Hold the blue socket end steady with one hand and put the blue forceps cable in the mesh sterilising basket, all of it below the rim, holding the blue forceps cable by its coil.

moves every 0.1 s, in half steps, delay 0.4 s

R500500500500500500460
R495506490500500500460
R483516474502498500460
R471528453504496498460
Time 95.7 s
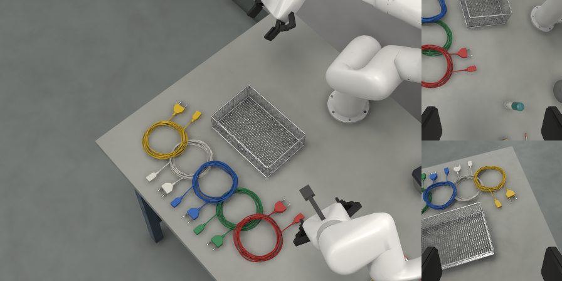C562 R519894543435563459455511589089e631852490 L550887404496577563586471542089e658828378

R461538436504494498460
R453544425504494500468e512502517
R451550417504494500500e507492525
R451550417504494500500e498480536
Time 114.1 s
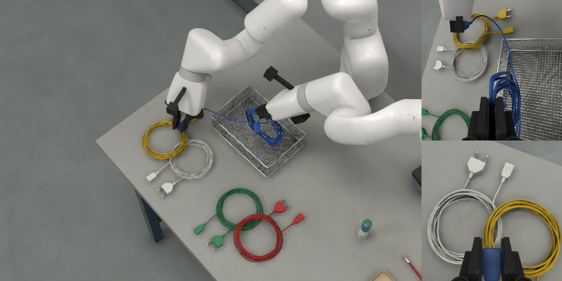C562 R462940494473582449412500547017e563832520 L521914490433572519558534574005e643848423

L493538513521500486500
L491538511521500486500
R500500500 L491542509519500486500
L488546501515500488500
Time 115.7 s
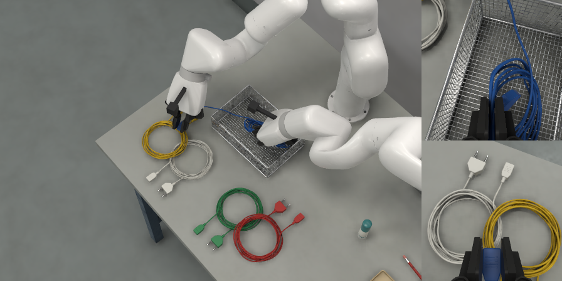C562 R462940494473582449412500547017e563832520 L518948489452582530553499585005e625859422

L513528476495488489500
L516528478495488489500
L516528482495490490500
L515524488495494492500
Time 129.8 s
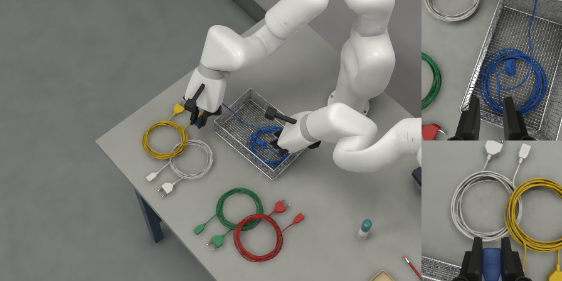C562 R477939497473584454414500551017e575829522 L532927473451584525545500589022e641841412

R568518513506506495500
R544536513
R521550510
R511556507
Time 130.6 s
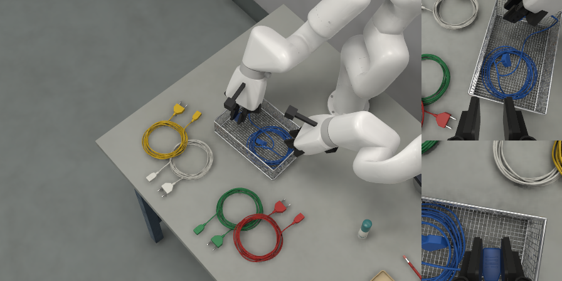C562 R503946502473588461418500557017e601829525 L539917468447579531550500587022e650833400

R500534500
R500520500
hold
hold
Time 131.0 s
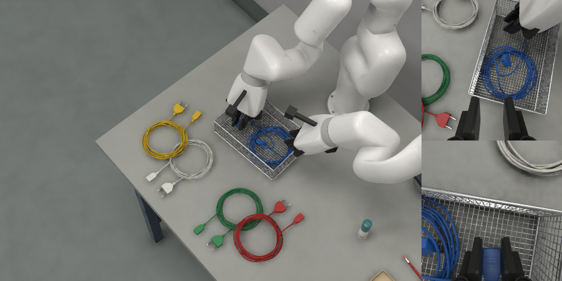C562 R504956503473588461418500557017e588828524 L539917468447579531550500587022e650833400

hold
R500500500500500500517
hold
hold
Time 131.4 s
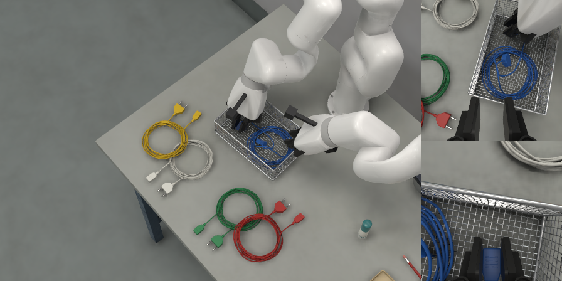C562 R504960503473588462418500557017e582828523 L539917468447579531550500587022e650833400

hold
hold
hold
R500496500
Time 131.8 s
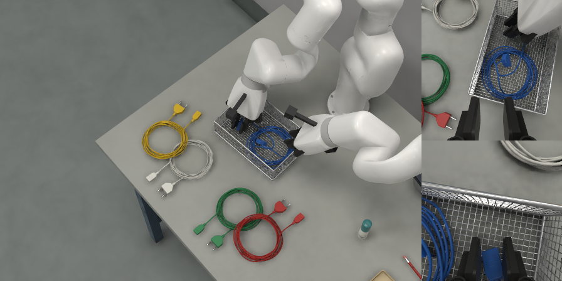C562 R504960503473588462418500557024e581828522 L539917468447579531550500587022e650833400

R500478500
R500458500
R498444500
R500440500500496500500
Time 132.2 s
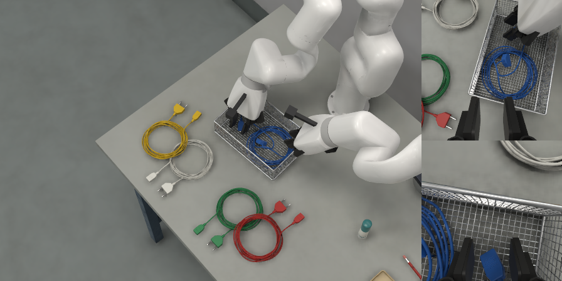C562 R504960503473588462418500557034e581828522 L539917468447579531550500587022e650833400

R497440506498488500500
R497444512496480500500e548508497
R494448517494472501500
R492452517494466501500
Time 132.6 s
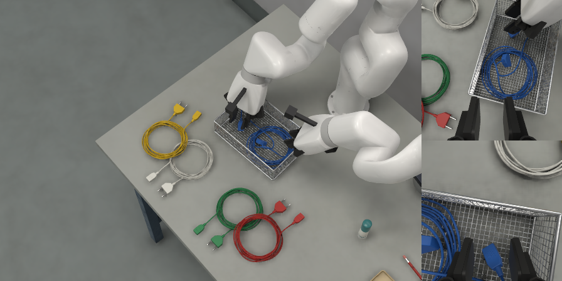C562 R504950503473588462418500557034e592828525 L539917468447579531550500587022e650833400

R490454519494464501500
R490456521494464501500
R492456521494464499500
R490454521494464499500
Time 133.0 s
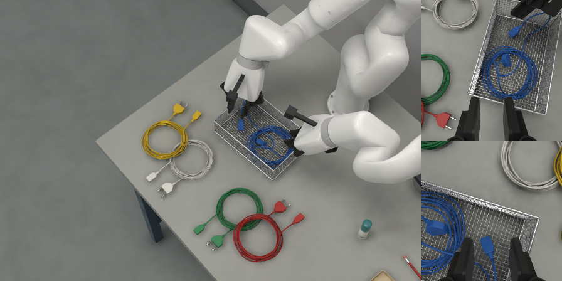C562 R503939505479587455410500543034e603830526 L539917468447579531550500587022e650833400

R488454521492464501500
R490458521492464501500
R492460519494466501500
R492464515494470501500
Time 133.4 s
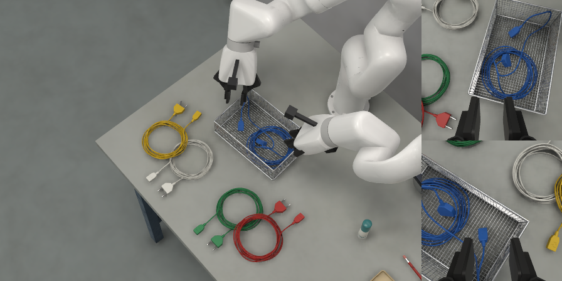C562 R501929509491585448402501518034e601829527 L539917468447579531550500587022e650833400

R493472511496476498500
R495482509498484498500
R496490504498492500500
hold
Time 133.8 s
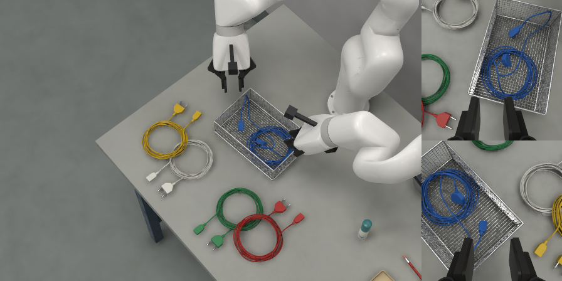C562 R500920514504583444400500493034e595828527 L539917468447579531550500587022e650833400

hold
hold
R504510500504494502466
R508518501511488505500
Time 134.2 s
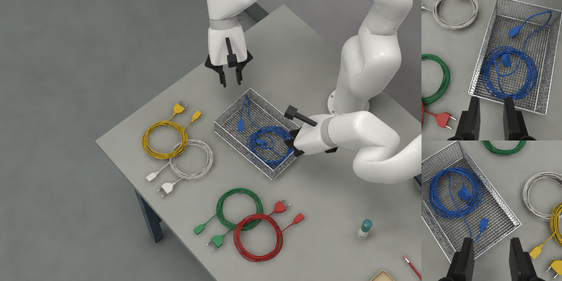C562 R499916516509582444401500483034e591828528 L539917468447579531550500587022e650833400

R514528502515482506500
R515532506519480508500
R519538506521476510500
R517536504521476510500
R519538506523476510500
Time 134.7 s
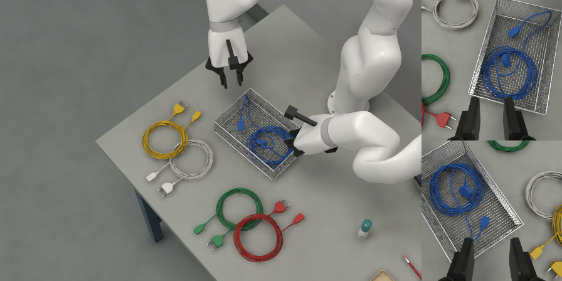C562 R500919515511584447402499479034e591828527 L539917468447579531550500587022e650833400

R519536504523476510500
R517536506521476510500
R517538504521476510500
R515536504519480510500
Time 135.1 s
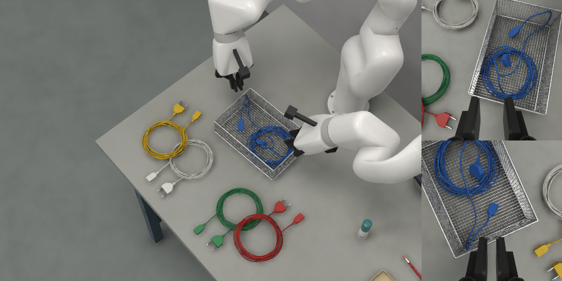C562 R503926517513591461407497462004e593828527 L539917468447579531550500587022e650833400

R512534503517484508500
R508538503510490503500
R504540500504496502500
R502544500
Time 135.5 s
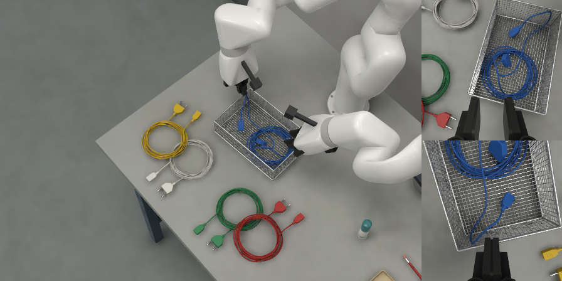C562 R507934518512597479416498446000e596828527 L539917468447579531550500587022e650833400

R500540500
R502538500
R502536500
R504536498
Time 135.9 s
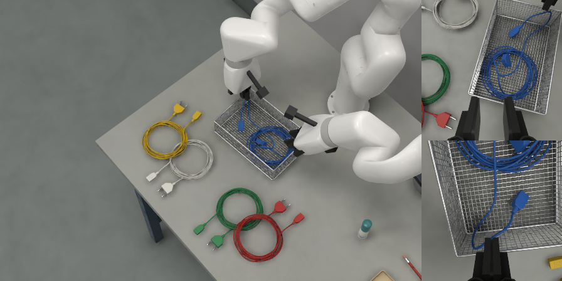C562 R509943518510599488421500439000e595828526 L539917468447579531550500587022e650833400

R504536498
R502534498
R502530498
R502518500
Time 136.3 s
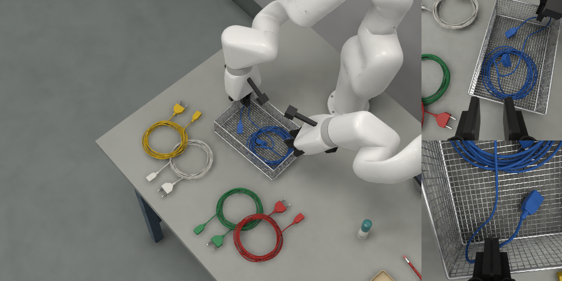C562 R509951518510599488421500439000e588828525 L539917468447579531550500587022e650833400

R500506500
hold
hold
R500500500
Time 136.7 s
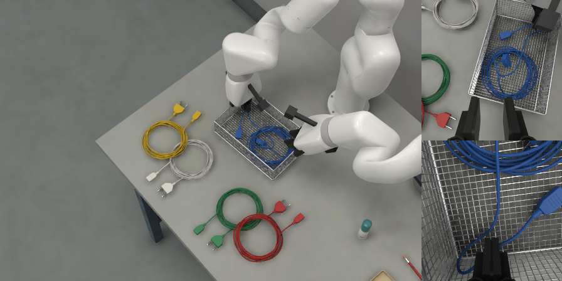C562 R510958518510599488421500439000e582828524 L539917468447579531550500587022e650833400

hold
hold
R502478500
R504454498
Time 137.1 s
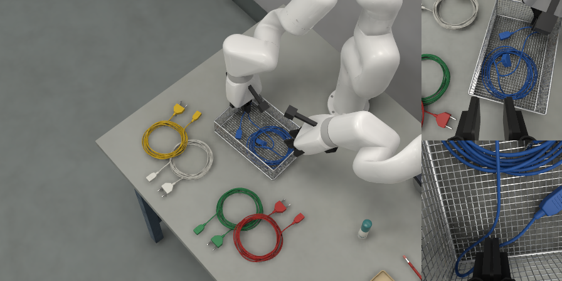C562 R510959518509599488421500439000e581828524 L539917468447579531550500587022e650833400

R500436496
R505434493
R506438483498508498500
R511456473496516496500
R512476460494522497500
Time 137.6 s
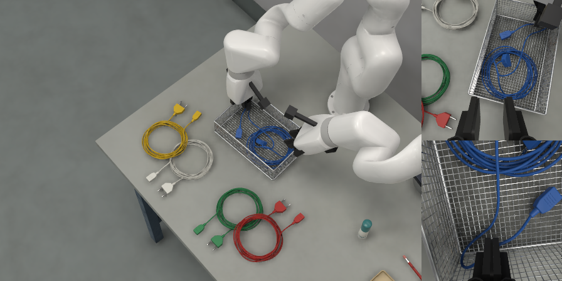C562 R510953517509599488421500439000e587828525 L539917468447579531550500587022e650833400

R515492452494526497500e522504496
R519500450494528497500
R515500450492530499500
R515500450492530499500
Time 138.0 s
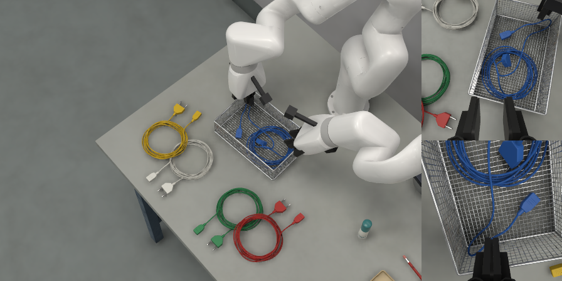C562 R512941513509598485416499446000e598829527 L539917468447579531550500587022e650833400

R516500448492530497500
R517500450492528497500
R517500450492528499500
R517500450492530499500
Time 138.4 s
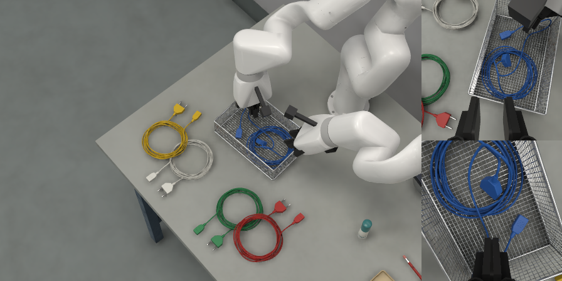C562 R515941502506597478406498465000e603829527 L539917468447579531550500587022e650833400

R515500452492528499500
R513502454492526499500
R514506458492524499500
R509520471494518499500
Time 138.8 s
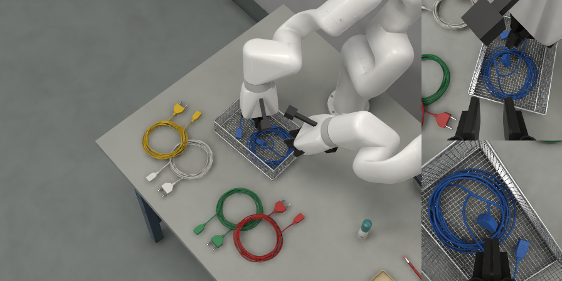C562 R519941491502596472401499486000e607830528 L539917468447579531550500587022e650833400

R506534485
R504540496498502500500
R500538498
R500536502
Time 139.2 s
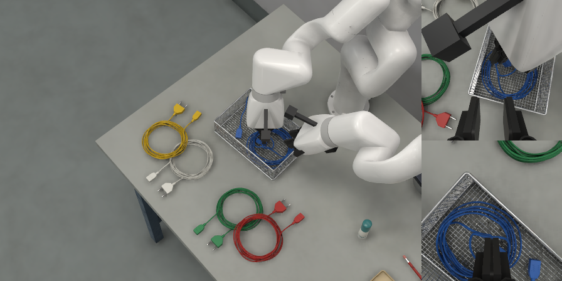C562 R521942482498594467400499506000e609831529 L539917468447579531550500587022e650833400

R500532500
R500530500
R502530502
R504522504
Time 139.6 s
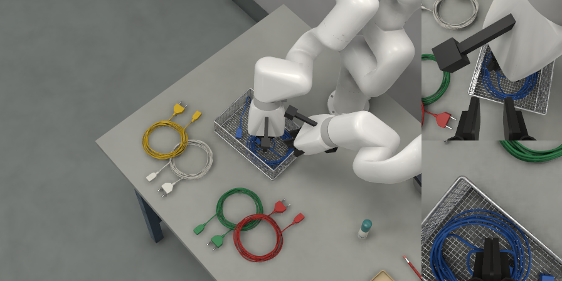C562 R522950481497594466400500508000e602829528 L539917468447579531550500587022e650833400

hold
hold
hold
hold
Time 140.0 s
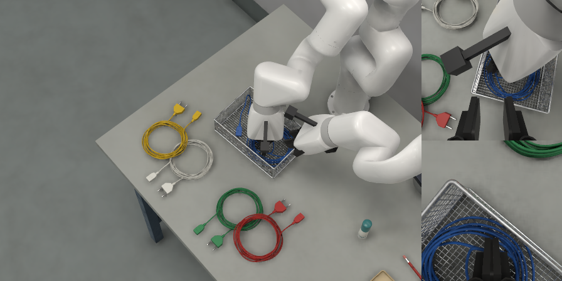C562 R522956480497594466400499507000e594828525 L539917468447579531550500587022e650833400

hold
hold
hold
hold
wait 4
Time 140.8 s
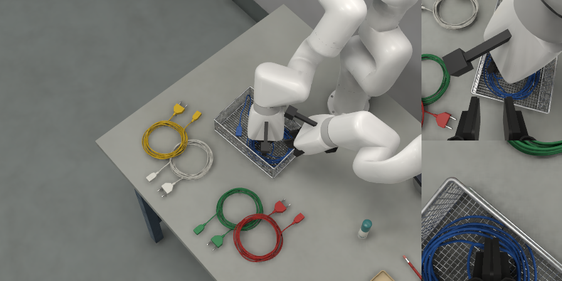C562 R522956481497594466400499508000e593828525 L539917468447579531550500587022e650833400

hold
hold
hold
hold
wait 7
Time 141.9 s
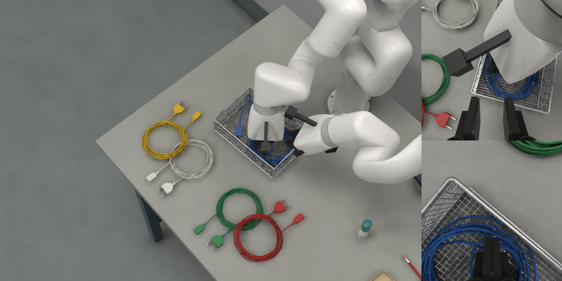C562 R522956481497594466400499508000e593828525 L539917468447579531550500587022e650833400

hold
hold
hold
hold
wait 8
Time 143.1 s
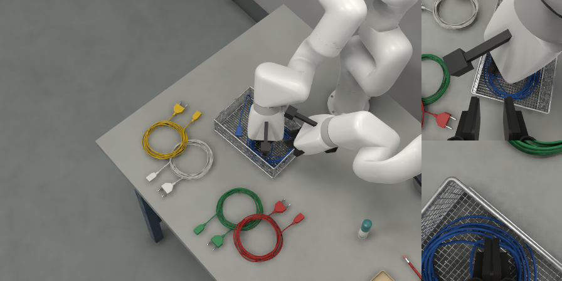C562 R522956481497594466400499508000e593828525 L539917468447579531550500587022e650833400

hold
hold
hold
hold
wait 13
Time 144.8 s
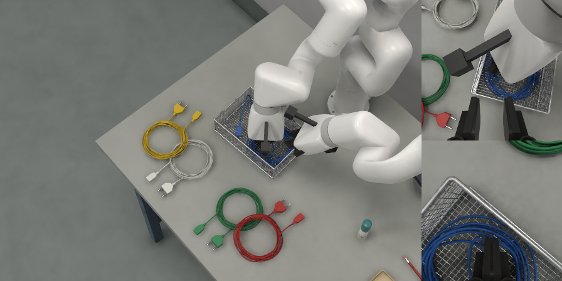C562 R522956481497594466400500508000e593828525 L539917468447579531550500587022e650833400

hold
hold
hold
hold
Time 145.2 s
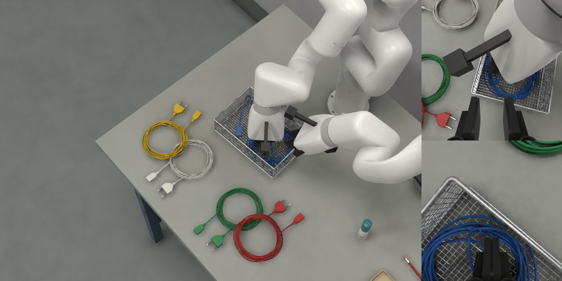C562 R522956481497594466400500508000e593828525 L539917468447579531550500587022e650833400

hold
hold
hold
hold
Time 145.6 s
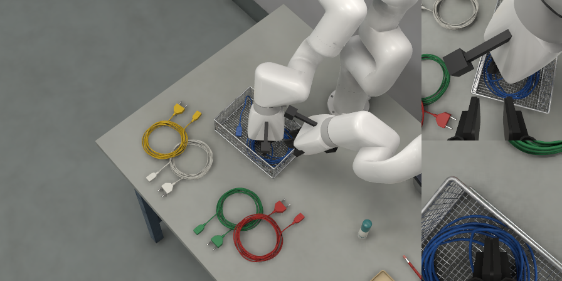C562 R522956481497594466400500508000e593828525 L539917468447579531550500587022e650833400

R500482500500500500522
R502462502
R500444502
R499436506500498498500e572516512
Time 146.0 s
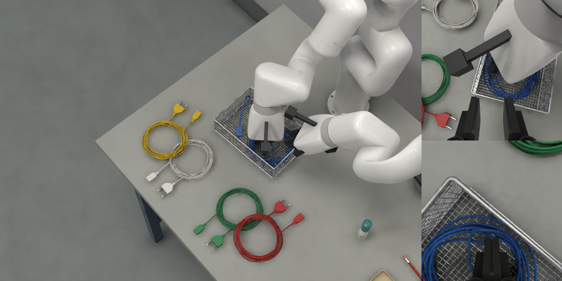C562 R522956481497594466400499508000e593828525 L539917468447579531550500587022e650833400

R488434517498494498500e557514506
R479440532496486498500e530510503
R463444552492478497500e498500498
R451448568488474497500
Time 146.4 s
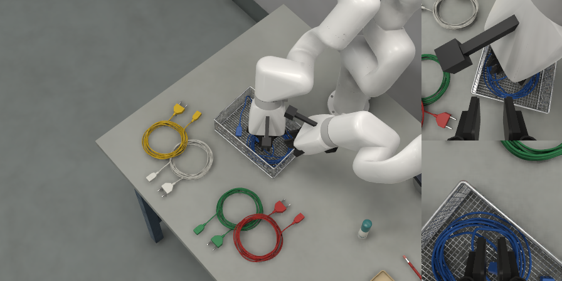C562 R522947481497594466400499508014e602829528 L539917468447579531550500587022e650833400

R446450574487470495500
R446452576489470495500
R444452579488470497500
R446454576488470497500
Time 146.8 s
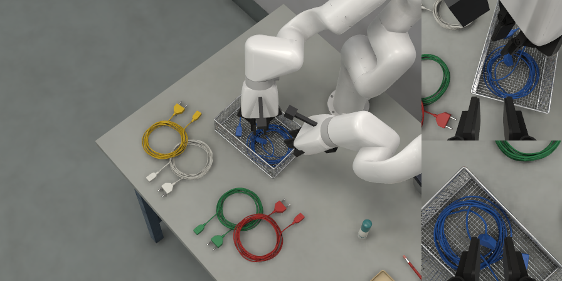C562 R517935489502592462400500496022e610831529 L539917468447579531550500587022e650833400

R449458570490472497500
R455462563492476497500
R467472548494482497500
R475480531494486499500
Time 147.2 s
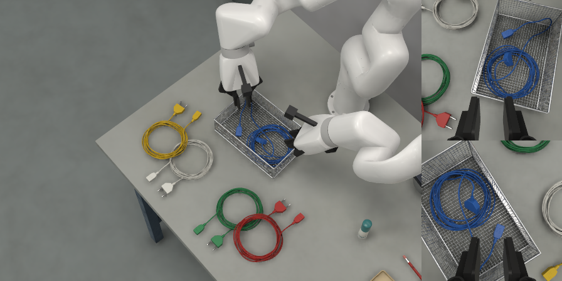C562 R505925505512588455403500474022e598829528 L539917468447579531550500587022e650833400

R488490515
hold
R500500500
hold
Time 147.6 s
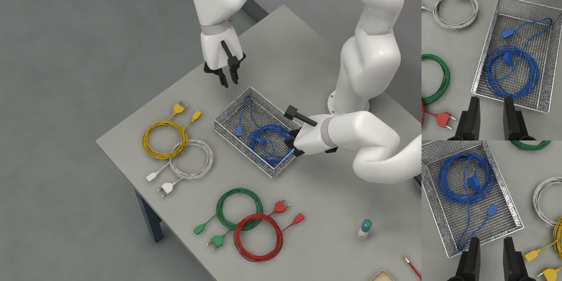C562 R497918517521585452409500459022e584828527 L539917468447579531550500587022e650833400

hold
hold
hold
hold
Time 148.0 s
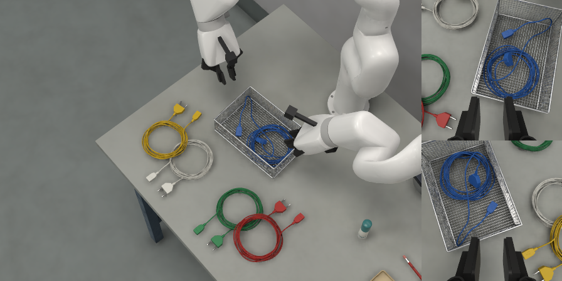C562 R496917519522585452410499457022e580828527 L539917468447579531550500587022e650833400

hold
hold
hold
hold
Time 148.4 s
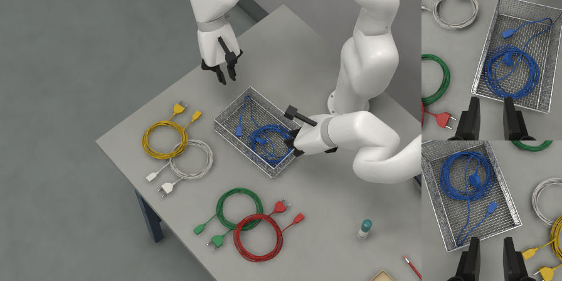C562 R496917518522585452410499457022e580828527 L539917468447579531550500587022e650833400

hold
hold
hold
hold
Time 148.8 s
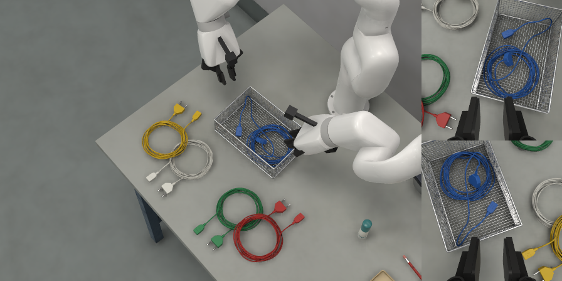C562 R496917518522585452410499457022e580828527 L539917468447579531550500587022e650833400

done
